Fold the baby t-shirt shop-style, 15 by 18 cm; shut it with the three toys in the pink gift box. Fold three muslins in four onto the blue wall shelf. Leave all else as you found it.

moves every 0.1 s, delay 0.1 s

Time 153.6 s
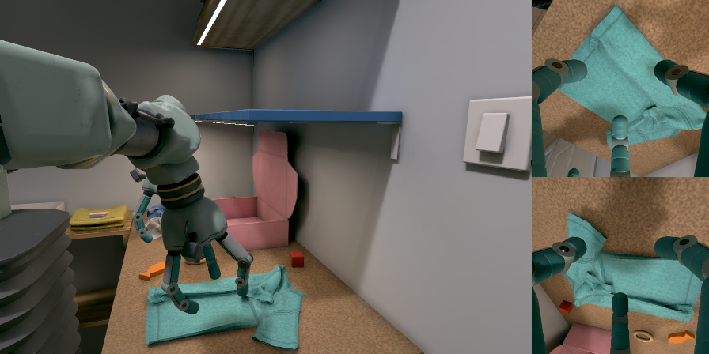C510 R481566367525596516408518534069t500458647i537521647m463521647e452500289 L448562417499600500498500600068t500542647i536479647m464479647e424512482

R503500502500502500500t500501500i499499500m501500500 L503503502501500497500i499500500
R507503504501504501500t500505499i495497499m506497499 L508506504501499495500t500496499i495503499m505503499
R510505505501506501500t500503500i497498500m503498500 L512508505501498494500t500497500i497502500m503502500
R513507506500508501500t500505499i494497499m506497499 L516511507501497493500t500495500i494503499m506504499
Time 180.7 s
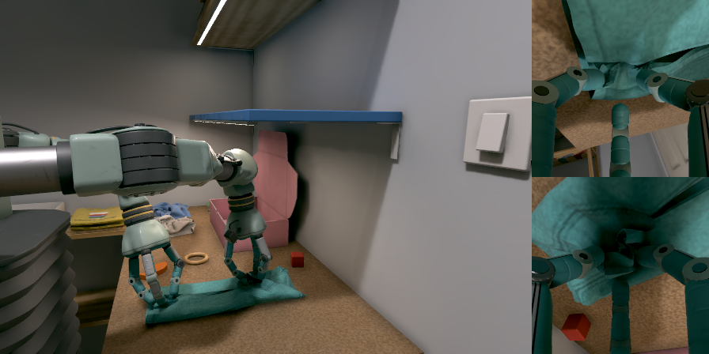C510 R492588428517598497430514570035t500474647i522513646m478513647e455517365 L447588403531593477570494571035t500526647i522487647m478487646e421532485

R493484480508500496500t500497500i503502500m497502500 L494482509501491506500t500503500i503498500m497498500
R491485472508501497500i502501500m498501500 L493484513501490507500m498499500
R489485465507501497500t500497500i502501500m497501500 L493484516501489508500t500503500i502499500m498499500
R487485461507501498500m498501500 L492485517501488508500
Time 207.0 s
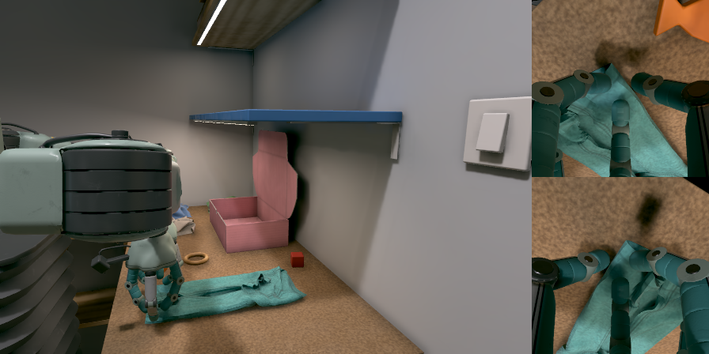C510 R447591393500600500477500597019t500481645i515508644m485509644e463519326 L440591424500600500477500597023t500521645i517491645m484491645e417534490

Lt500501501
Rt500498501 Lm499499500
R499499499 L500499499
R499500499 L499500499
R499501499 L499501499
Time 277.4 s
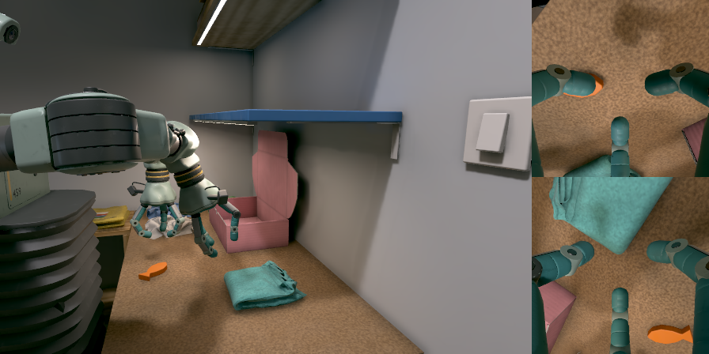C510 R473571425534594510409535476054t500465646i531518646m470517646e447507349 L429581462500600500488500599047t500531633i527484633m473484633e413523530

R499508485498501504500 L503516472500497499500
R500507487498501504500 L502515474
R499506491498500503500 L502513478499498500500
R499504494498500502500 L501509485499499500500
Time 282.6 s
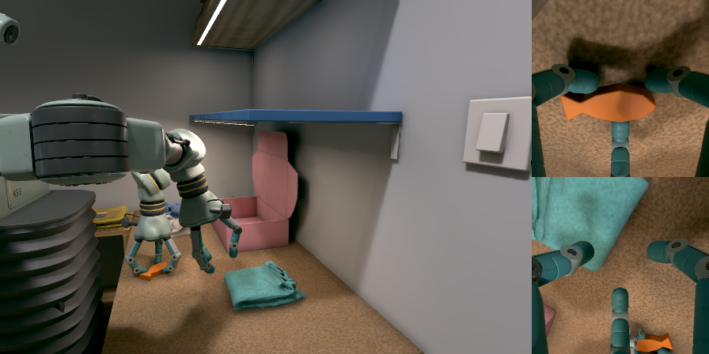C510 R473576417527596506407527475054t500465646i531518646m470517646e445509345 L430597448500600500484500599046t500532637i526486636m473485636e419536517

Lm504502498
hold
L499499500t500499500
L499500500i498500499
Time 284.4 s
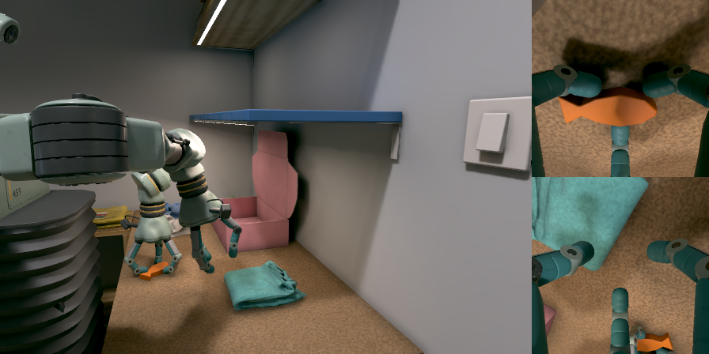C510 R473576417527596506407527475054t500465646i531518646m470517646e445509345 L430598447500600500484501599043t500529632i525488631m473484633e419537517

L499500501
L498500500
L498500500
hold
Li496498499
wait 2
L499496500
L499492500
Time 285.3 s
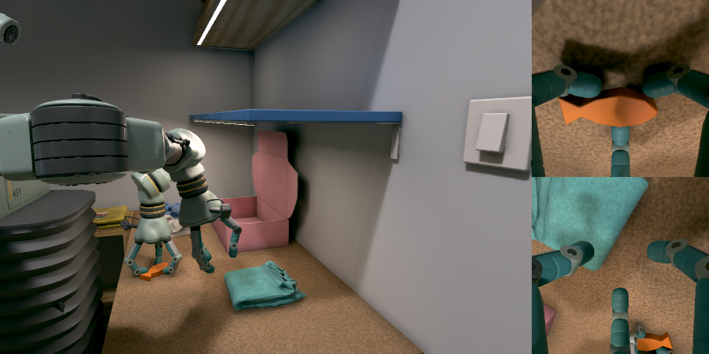C510 R473576417527596506407527475054t500465646i531518646m470517646e445509345 L430599447500600500484501599043t500529632i524488631m473484632e418537517

L499489500
L499488501
L499488501
L499488501
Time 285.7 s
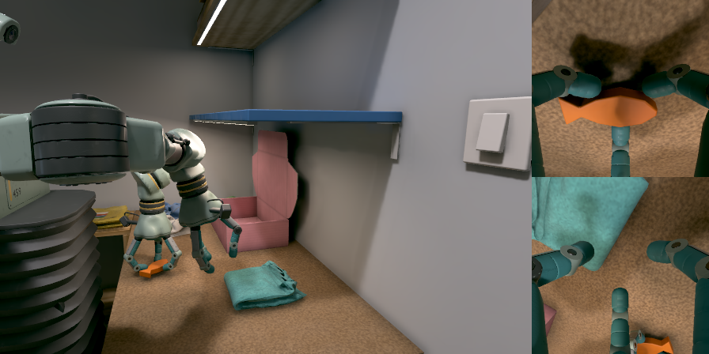C510 R473576417527596506407527475054t500465646i531518646m470517646e445509345 L430596447500600500484501599043t500529632i524488631m473484632e419535517

L499488500
L499489500t500499500i496497499
L499492500
hold
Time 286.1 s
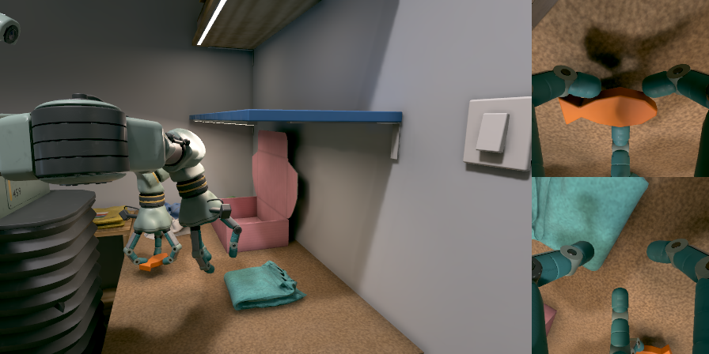C510 R473576417527596506407527475054t500465646i531518646m470517646e445509345 L430591447500600500483500599043t500529632i524487631m472485632e419532517

Lt500498499i497501499
hold
hold
L499497503
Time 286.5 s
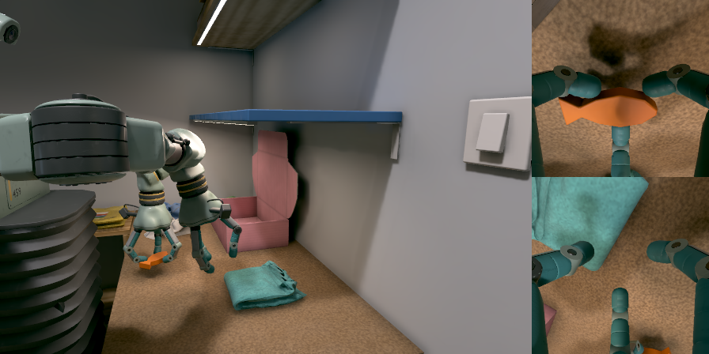C510 R473576417527596506407527475054t500465646i531518646m470517646e445509345 L430591447500600500484500599042t500529632i524488631m473485632e419532517

L500493506
L501487511500501499500
L502483515501502499500
L504479519501502498500
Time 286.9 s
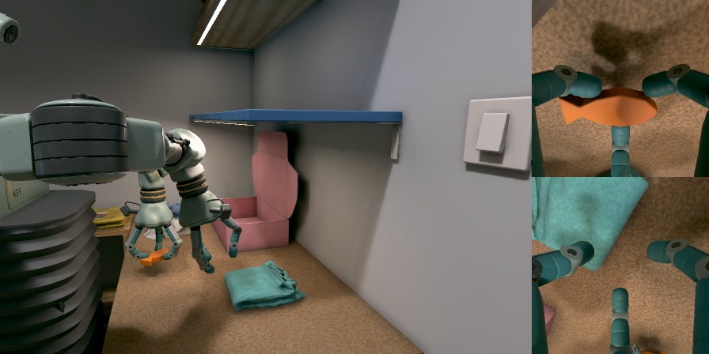C510 R473576417527596506407527475054t500465646i531518646m470517646e445509345 L430589449501600500484501599042t500529632i524488631m473485632e419530519

L506476522501502497500
L506476523501503497500
L507478524501503496500
L509480524502503496500
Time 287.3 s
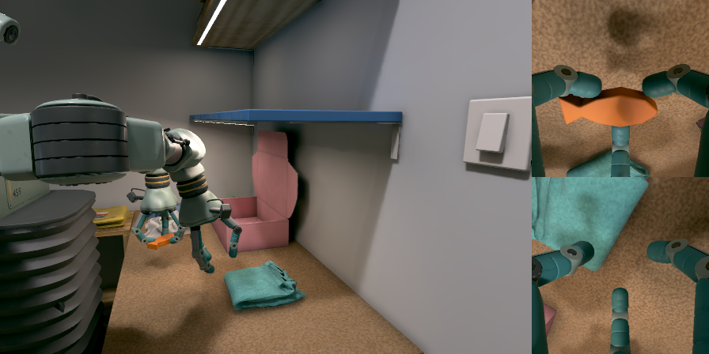C510 R473576417527596506407527475054t500465646i531518646m470517646e445509345 L433581457504600501487500599042t500529632i524488631m473485632e416523525

L509483524502503496500
L510485524502503496500i496499499
L511488525501503495500
L512489526502503494500
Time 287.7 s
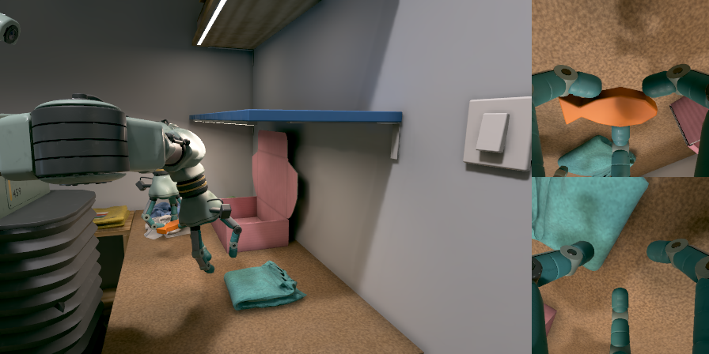C510 R473576417527596506407527475054t500465646i531518646m470517646e445509345 L437574467510599503492498600042t500529632i524488631m473485632e411516534

L513490527502503493500
L515489528502502492500
L516490528502502492500
L517491528503503492500
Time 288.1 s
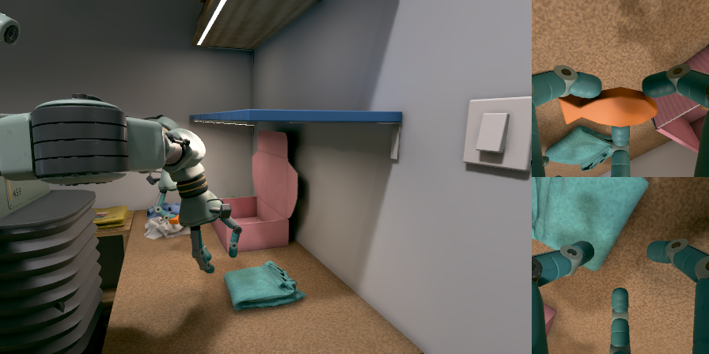C510 R473576417527596506407527475054t500465646i531518646m470517646e445509345 L442571477518598504495497600042t500529632i524488631m472485632e406513540

L519493527504503491500
L520494526504503491500
L521494523503503491500
L522495520503503491500
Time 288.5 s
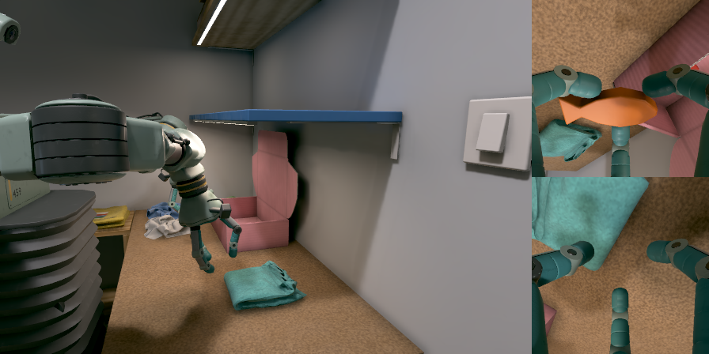C510 R473576417527596506407527475054t500465646i531518646m470517646e445509345 L451568488530595508498493600042t500529632i524488631m472485632e400511546

L523497517504504491500
L525498515504504490500
L527499513504504490500
L528500511505505489500
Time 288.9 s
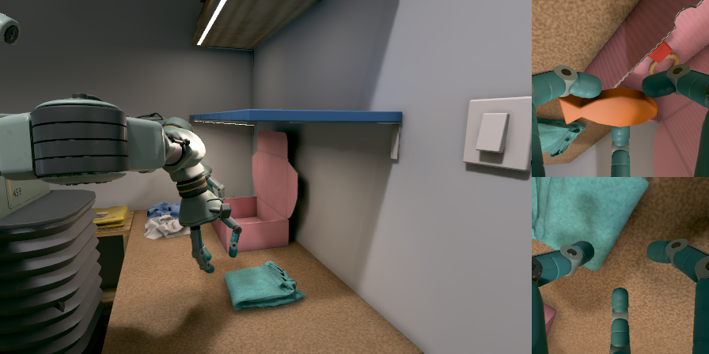C510 R473576417527596506407527475054t500465646i531518646m470517646e445509345 L460567494540591510502489599042t500529632i524488631m472485632e399512548

L529501510506505489500
L529502509506505490500
L529502509505504492500e504506497
L528503509504504495500i496498499m506504497e507505493
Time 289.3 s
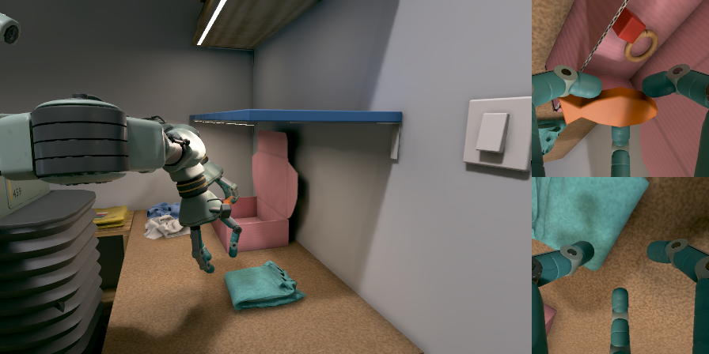C510 R473576417527596506407527475054t500465646i531518646m470517646e445509345 L472568499553584513506481598042t500529632i524488631m472485632e399515548

L527505509502504499500
L527510509501503503500
L527514509500503506500
L525519508500502509500
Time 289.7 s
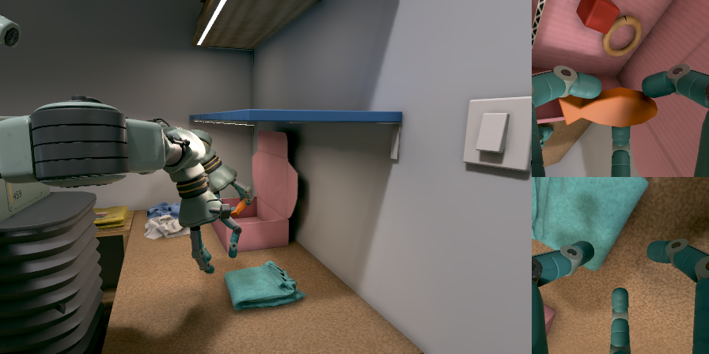C510 R473576417527596506407527475054t500465646i531518646m470517646e445509345 L483570502555582513511478597042t500529632i524487631m472485632e402517545

L522522507499502511500i497500499m507503498
L518521506498501513500
L515520505497501514500
L512518504496500516500
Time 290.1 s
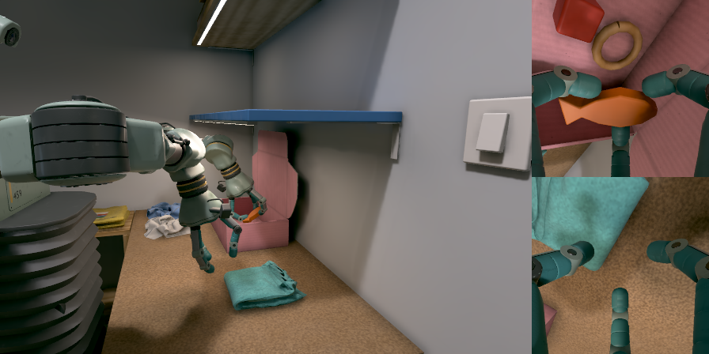C510 R473576417527596506407527475054t500465646i531518646m470517646e445509345 L492579505543590511516481597042t500529632i524488631m472484632e408520538

L509519503496500517500
L506519502496500517500m507504497
L503519501497500514500
L501514501498500510500
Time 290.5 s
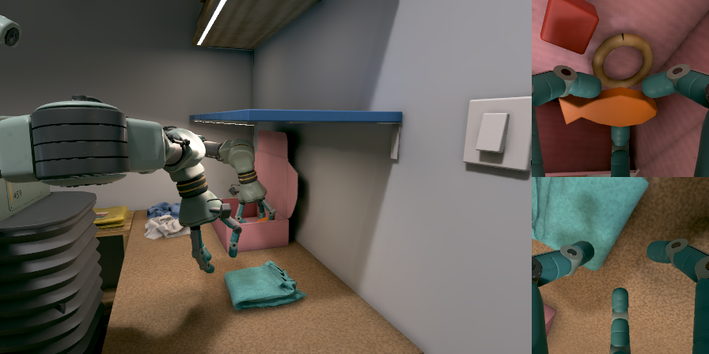C510 R473576417527596506407527475054t500465646i531518646m470517646e445509345 L496587506522597506520490597042t500529632i524488631m472484633e416523526

L499509500498500506500
L498504500
hold
hold
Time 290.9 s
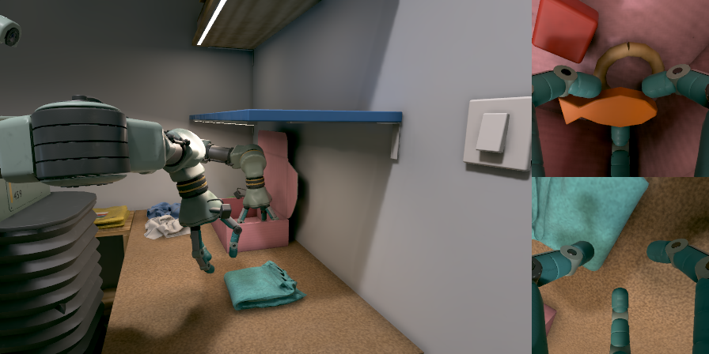C510 R473576417527596506407527475054t500465646i531518646m470517646e445509345 L496592506512599503521495598042t500529632i524488631m473484632e419525518

hold
L499499500
L499500500
L498501500
L498501500
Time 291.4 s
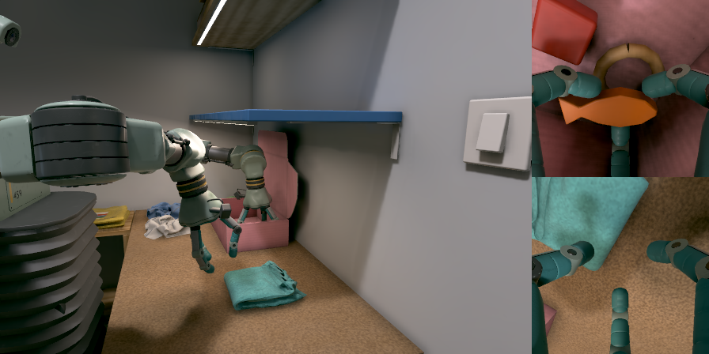C510 R473576417527596506407527475054t500465646i531518646m470517646e445509345 L496592506512599503521495598042t500529632i524488631m473484632e420525518

L498501500
L498501500
L498501500
L498501500
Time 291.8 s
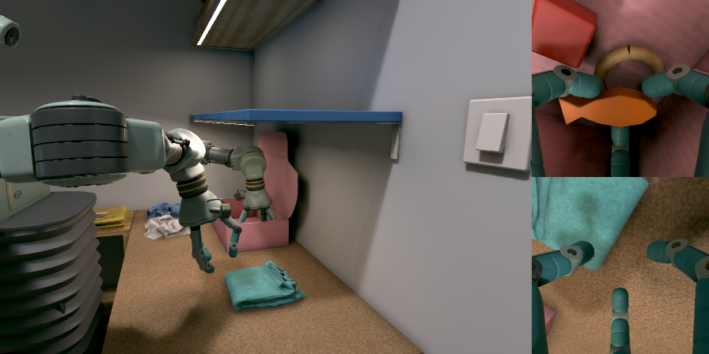C510 R473576417527596506407527475054t500465646i531518646m470517646e445509345 L496593506512599503521495598042t500529632i524488631m473484632e420526518

L498501500
L498501500
L498501500i496499499m506505497
L498501500
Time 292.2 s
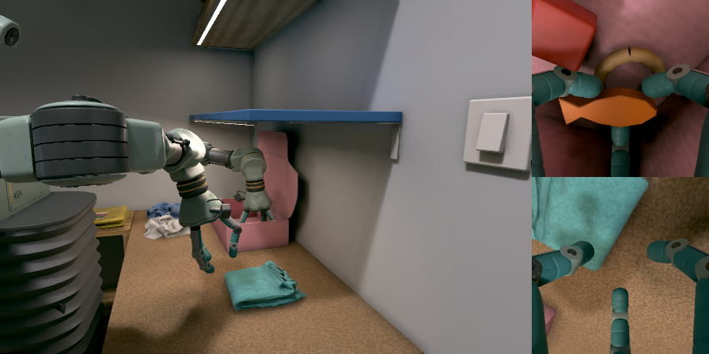C510 R473576417527596506407527475054t500465646i531518646m470517646e445509345 L496594506512599503521495598042t500529632i524488631m473484632e420527518

L498501500
L498502500
L498499500
L498498500
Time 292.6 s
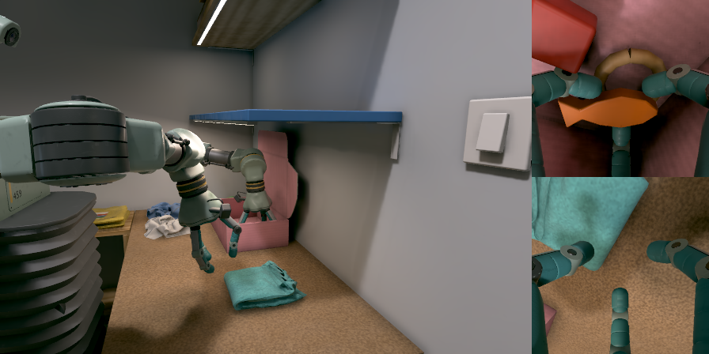C510 R473576417527596506407527475054t500465646i531518646m470517646e445509345 L496595506512599503521495598042t500529632i523488631m472485632e420527518

Li498500500m507503498
hold
hold
hold
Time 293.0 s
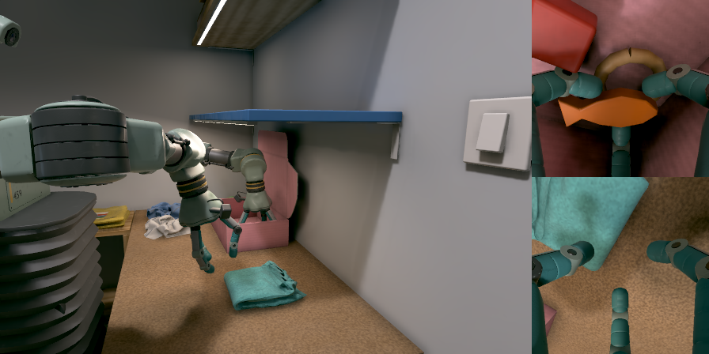C510 R473576417527596506407527475054t500465646i531518646m470517646e445509345 L496595506512599503521495598042t500529632i524488631m472485632e420527518

hold
Lt500496498i494501497m510506496
L498498500m509505496
Lt500499499i498500499m503502499
L498497500t500502500i501499500m499500500
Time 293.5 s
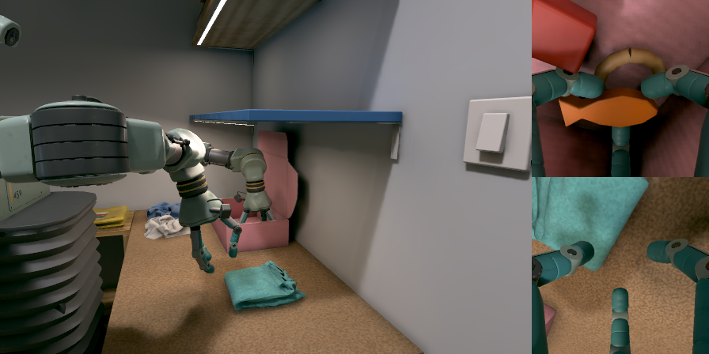C510 R473576417527596506407527475054t500465646i531518646m470517646e445509345 L496595506512599503521495598041t500528631i523490631m472485632e420527518

Lt500503501i502498501m498499503
L498496500t500504502i504497501m497498504
Lt500504502i504497502m497498505
Lt500503502i504497503m499499502
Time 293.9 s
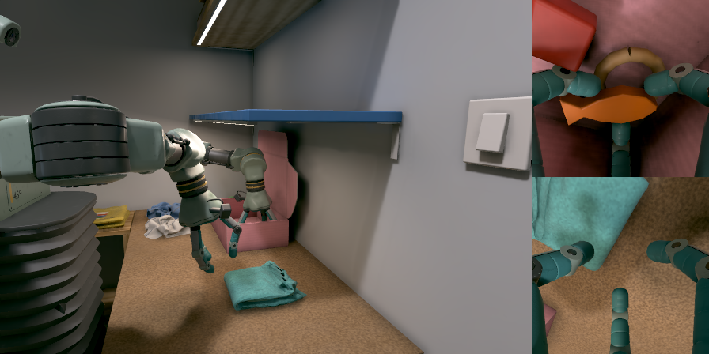C510 R473576417527596506407527475054t500465646i531518646m470517646e445509345 L496594506512599503521495598048t500532633i526488631m469483636e420527518

Li503497503m501500499
Lt500501501
Li501498502
Lt500501501
Li500499501
L497499499i500499500
hold
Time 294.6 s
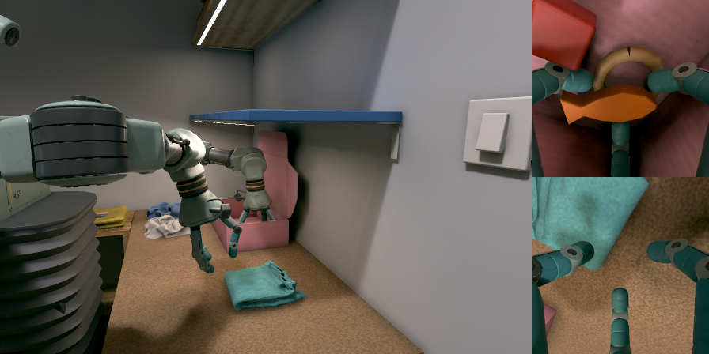C510 R473576417527596506407527475054t500465646i531518646m470517646e445509345 L496594506512599503521495598053t500535635i530483636m470483636e420526518

hold
hold
R499500500 L497495500500500499500
R500501500 L497490500501500498500
R501503501 L497482500502499495500
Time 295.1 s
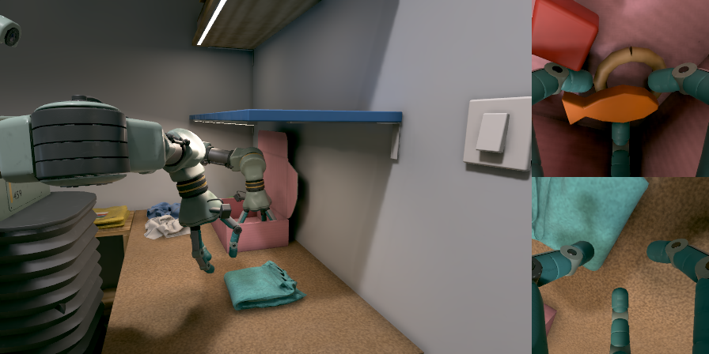C510 R473576417527596506407527475054t500465646i531518646m470517646e445509345 L496594506512599503521495598053t500535635i530483635m470483636e419526519

R502505501500500501500 L496478500502500492500t500500501i500500501
R503507501 L495479500501500492500
R503508501499500502500 L493483502501500494500t500501501i502499502m499499502
R503508502 L491489507
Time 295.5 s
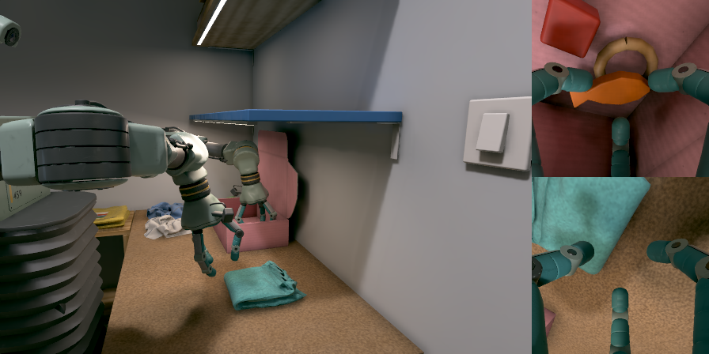C510 R474578417526596506407526475054t500465646i531518646m470517646e446511345 L495587506521598505520491598053t500535636i530483636m470483636e416522526

R504507501500500501500m501500500 L488495513t500502503i503498504m497498504
R503506501500500501500t500503500i495497499m505497499 L485499519499500501500t500502503
R503505501500500502500t500499500i500500501m501500500 L482499524499500502500i502499503m498498503
R502506501t500503499i496498499m504498499 L480498526t500503504i502499503m498499504
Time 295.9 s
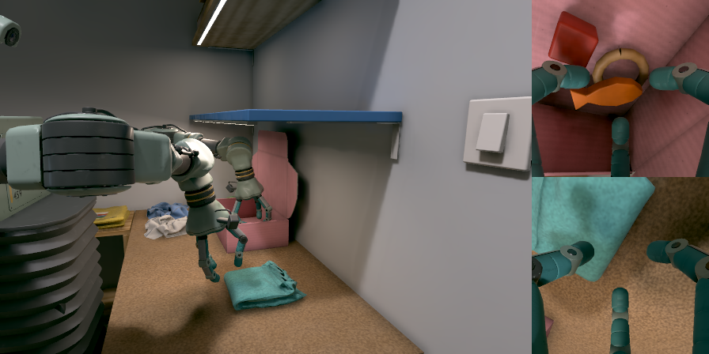C510 R476581418524597505406524475053t500466646i530517646m471517646e446513347 L492585510523597506519490598060t500537639i533481640m467481639e412521532

R503506501500500501500t500499501i501501501m498501501 L480499527500500503500t500503503i502499503m498499503
R503507501500500501500 L483500525499500504500t500504504i503498504m497499504
R503507501t500499501 L486502522499500505500i502499503m498499503
R502508500499500501500i501500500 L487507521498500507500t500505504i503498503m497498503
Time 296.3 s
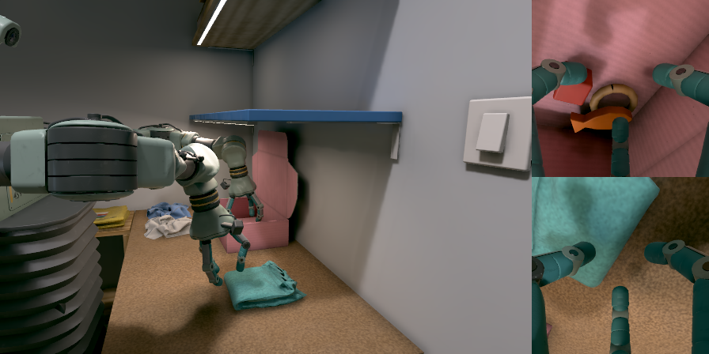C510 R477584418522597505406522475051t500466647i529517647m471516647e447515348 L485585520519598505520491598066t500540643i536479643m464479643e406520540

R502509500 L488511519498500510500t500503503
R502508500 L489513519498500511500t500505502i503498501m497498501
R502507501 L492512515498500510500
R501504500500500501500 L494509511498500508500t500503500i502499500m498499500
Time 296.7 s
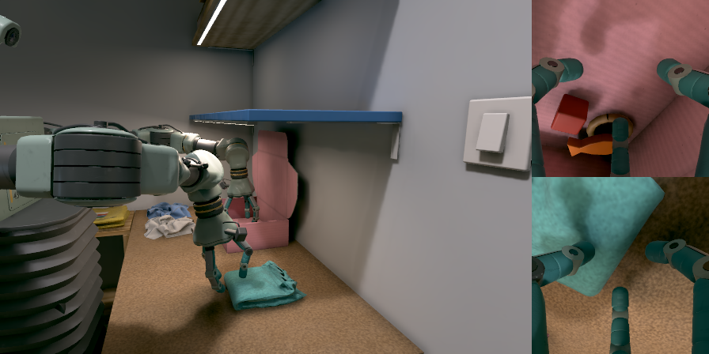C510 R479588419521598504406521475052t500466647i530517647m471517647e448517349 L480590529506600502521497598076t500546647i540477646m460477646e407522539

R500503500 L495506506499500506500
L497502503
hold
hold
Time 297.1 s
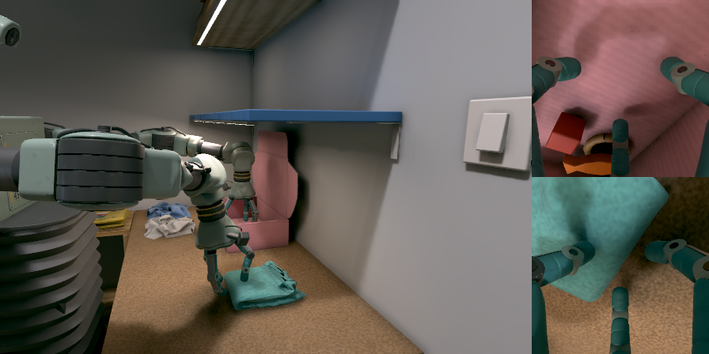C510 R479590419520598504405520475052t500466647i530517647m471517647e448518350 L479592532499600500521500598079t500548647i541476646m459476646e409523537

hold
hold
R500499499
R500499498 L499499499
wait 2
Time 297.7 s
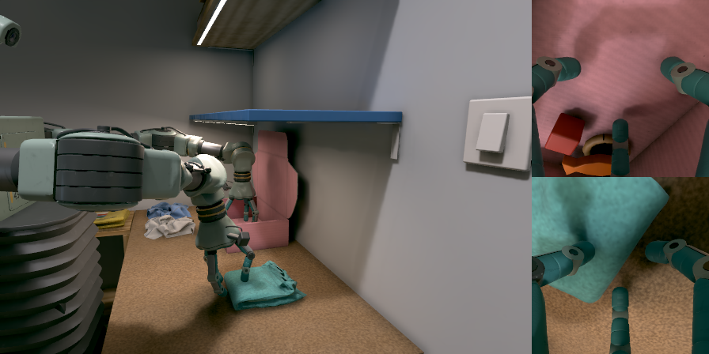C510 R479590418520598504405520475052t500466647i530517647m471517647e448518349 L479592532499600500521500598079t500548647i541476646m459476646e409523537

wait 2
R499500500
R499501500
R499502500
R499501500
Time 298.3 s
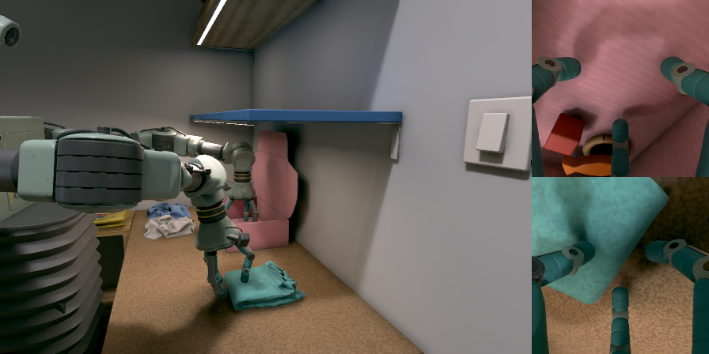C510 R479591418520598504405520475052t500466647i530517647m471517647e448518349 L479592532499600500521500598079t500548647i541476646m459476646e409523537

R499501500
R499502499
R499502499
R499502499
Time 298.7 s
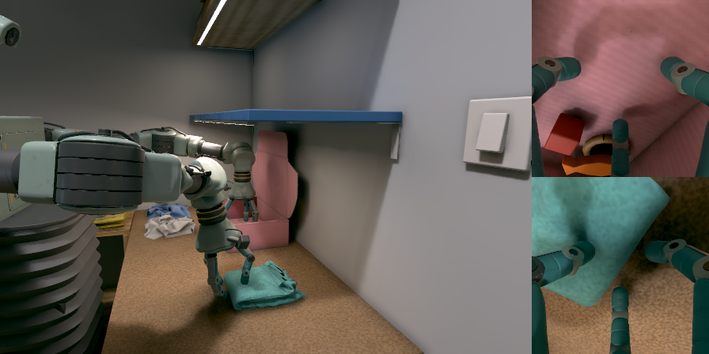C510 R479592418520598504405520475052t500466647i530517647m471517647e448519350 L479592532499600500521500598079t500548647i541476646m459476646e409523537

R499501500
R499502500
R499502500
R499502499
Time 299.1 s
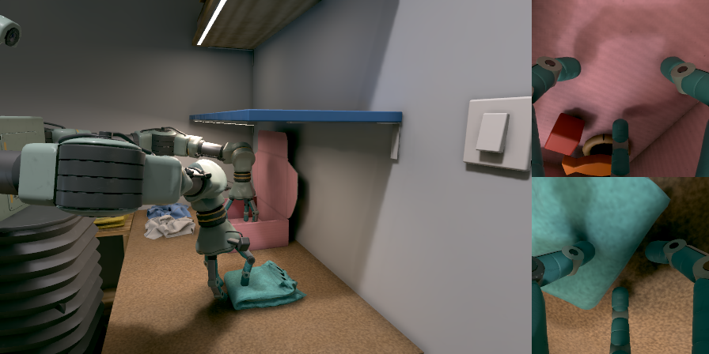C510 R479593418520598504405520475052t500466647i530517647m471517647e448520350 L479592532499600500521500598079t500548647i541476646m459476646e409523537

R499502499
R499502499
R499502500
R499502500
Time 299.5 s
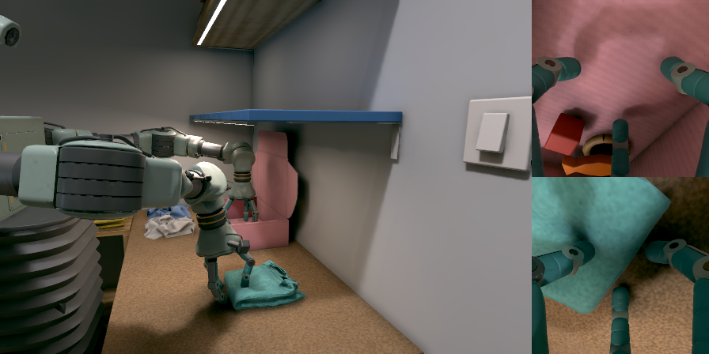C510 R479594418520598504405520475052t500466647i530517647m471517647e448520350 L479592532499600500521500598079t500548647i541476646m459476646e409523537

R499502500
R499502499
R499499499m499501500
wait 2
Rt500500499m499501500
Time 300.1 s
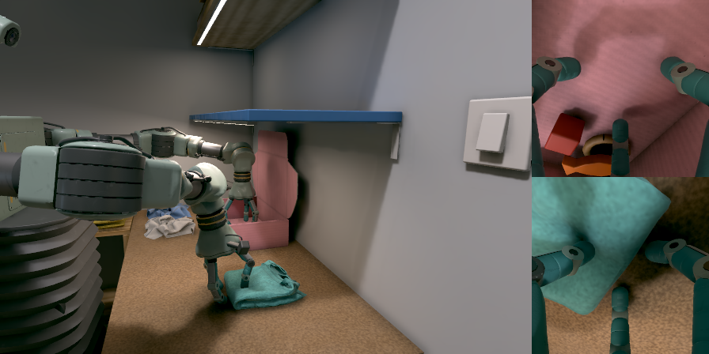C510 R479594418520598504405520475052t500466647i530517646m471517646e448521350 L479592532499600500521500598079t500548647i541476646m459476646e409523537

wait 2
Rm499501501
R499500500
hold
Rt500501501m499502501
R500501500t500500501m500501500
Rt500504499i493496498m507496498
Rt500511497i485492495m515491495
Rt500514495i481490493m519489493
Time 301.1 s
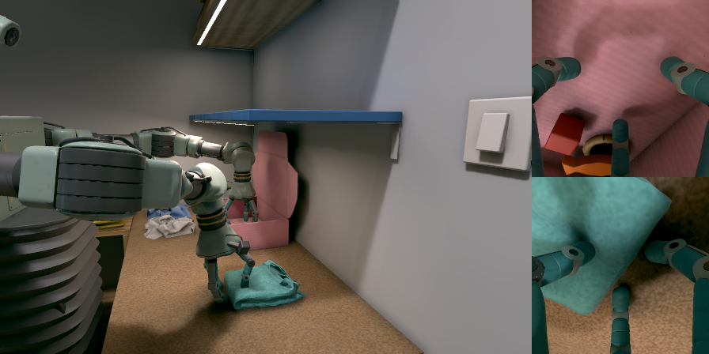C510 R479594419520598504405520475050t500466647i529516646m472517646e448521350 L479592532500600500521500598079t500548647i541476646m459476646e409523537

Rt500510497i488493496m512493496
Rt500506499m506497499
R499499500t500501501i501500502m499501502
R499500500t500498502i504502503m496502503
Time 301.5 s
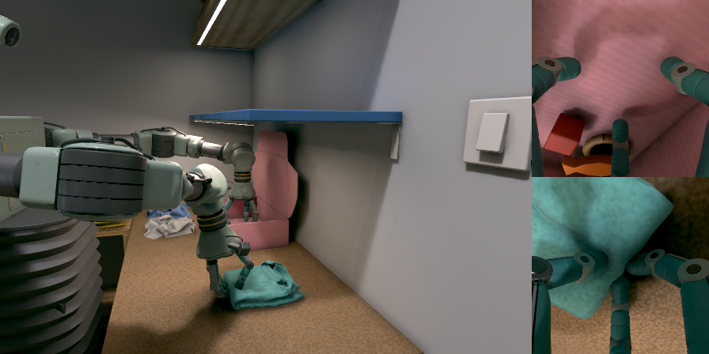C510 R479595418520598504405520475017t500479643i512507641m488507641e448521350 L479592532499600500521500598079t500548647i541476646m459476646e409523537

R499501499t500497502i504503503m495502503
R500502499t500498502i504502503m496502503
Rt500498501i503502502m497502502
R500501500t500499501
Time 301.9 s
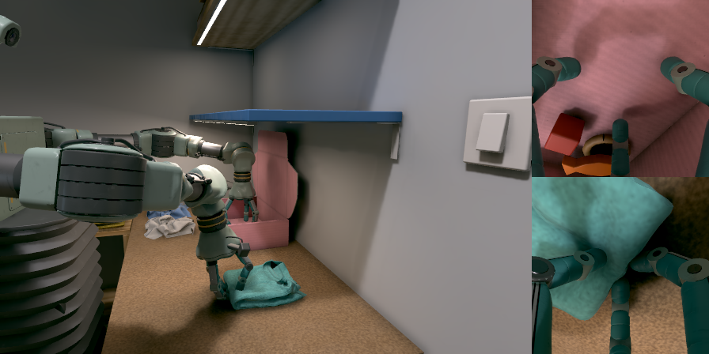C510 R479595418520598504405520475023t500477645i516509644m485509644e448522350 L479592532499600500521500598079t500548647i541476646m459476646e409523537

Ri503501502m497501502
Rt500498501i505502502m495502502
Rt500496501i507503502m492504502
Rt500496501i508504502m491504502
Rt500496501i509504503m490505503
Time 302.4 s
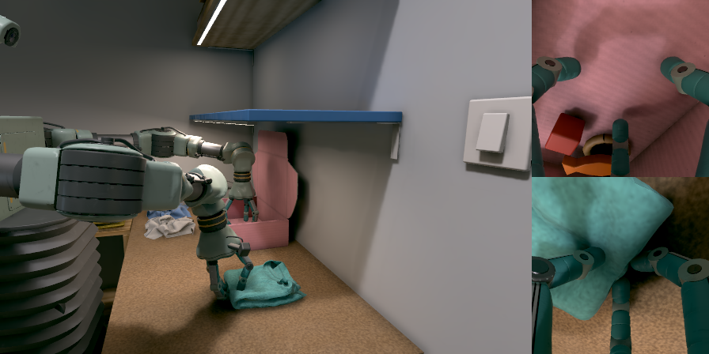C510 R480595419520598504405520475026t500475646i516510644m484510644e448522350 L479592532499600500521500598079t500548647i541476646m459476646e409523537

Ri510505503m490505503
R498501499t500500501i508504503m492504503
Rt500501500i508504503m492504503
Ri504502502m496502502
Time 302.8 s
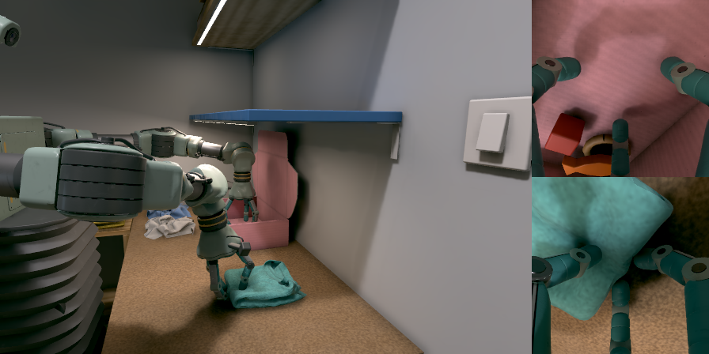C510 R480595419520598504405520475033t500473647i520511645m480511645e448521350 L479592532499600500521500598079t500548647i541476646m459476646e409523537

Rt500508497i493496498m506497498
Rt500514494i486492494m514492494
Rt500515494i483491492m516491492
Rt500513495i484491492m516491492
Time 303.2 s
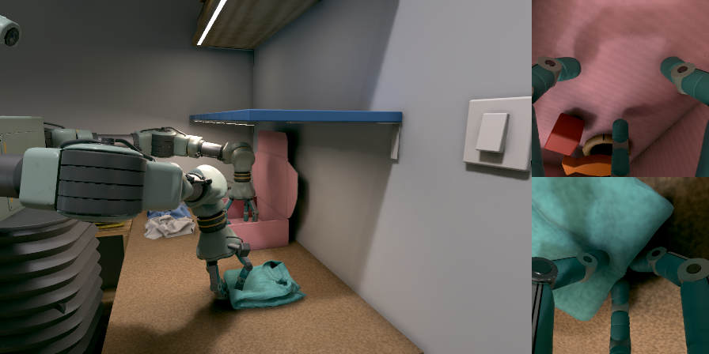C510 R479596419520598504405520475014t500483643i512507642m488507642e448522350 L479592532499600500521500598079t500548647i541476646m459476646e409523537

Ri491495496m509495496
R499500500t500504499i496498499m505498499
Rt500502500i499500501m502500501
R499501499t500500501i502501502m499501502
R499502499t500498502i503502503m497502503
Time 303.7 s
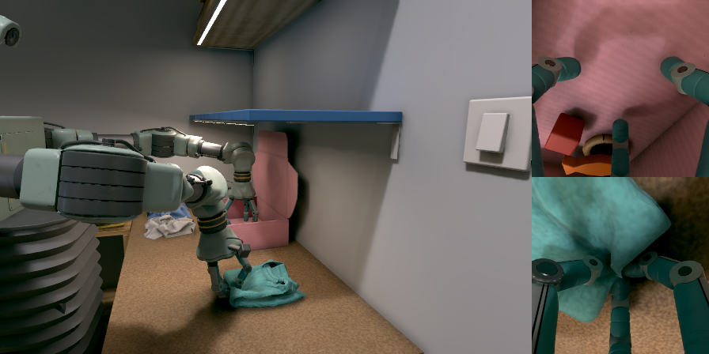C510 R480596419520598504405520475007t500486643i509505642m491506642e448522350 L479592532500600500521500598079t500548647i541476646m459476646e409523537

Ri504502503m496502503
Rt500498502
R500501499500500500500
Rt500497502i505503503m494503503
Ri506503504m494503504
R499502500t500497502i507504504m492503504
Rt500499501i505502503m495502503
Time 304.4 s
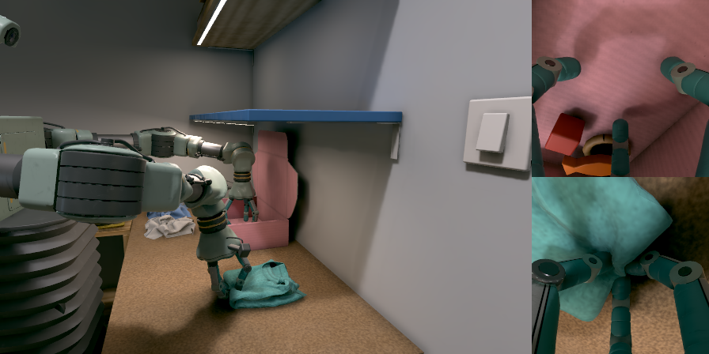C510 R480595419520598505406521475011t500484646i510506644m490507644e448522350 L479592532499600500521500598079t500548647i541476646m459476646e409523537

R499502499t500505498i498498499m502498499
R499502499t500509496i492495496m507495496
R499501499t500509496i491495496m508495496
Rt500511495i489493494m511493494
R498501499t500514493i485492491m515491491
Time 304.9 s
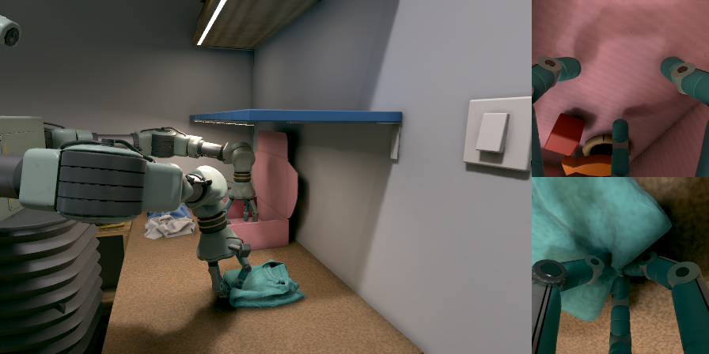C510 R480596419520598505406521475006t500486645i508505643m491505643e448522350 L479592532499600500521500598079t500548647i541476646m459476646e409523537

Ri486492491m515492491
Rm514493492
Rt500512494i488493492m512494492
R498502499t500511495i488494493m512494493
Ri489494494m511495494
Rm510495494
Rt500514493i485492490m515492490
Rt500518490i481490486m519490486
Rt500520489i479488484m521488484
Rt500520488i478488483m522488483
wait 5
R498503499
hold
hold
hold
